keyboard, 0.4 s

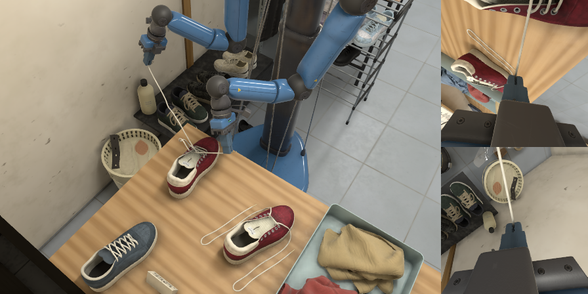R -278 1053 1195, -36 93 -3, -78 -32 -54, 3. L 44 1078 774, 17 83 -53, 50 39 77, 2. Base. Camera 2039, 1 81 59, 100 -2 0

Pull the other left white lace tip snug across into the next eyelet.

R> a6 r1 s7 q1 j1 x3 L> d93 r23 s39 i4 q1 j2 x2
